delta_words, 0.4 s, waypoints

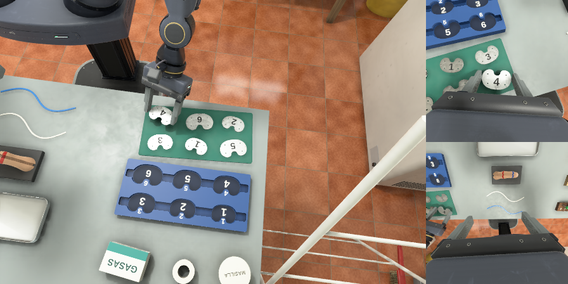R -415 408 288, 0 100 0, -100 0 5, 110. L -106 638 326, -24 85 -47, -89 0 45, 68. Camera 1499, 5 93 36, 100 -5 0

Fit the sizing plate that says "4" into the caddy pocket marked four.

R right 0 tipaway 0 L right 88 up 34 near 97 ccw 11 close 5
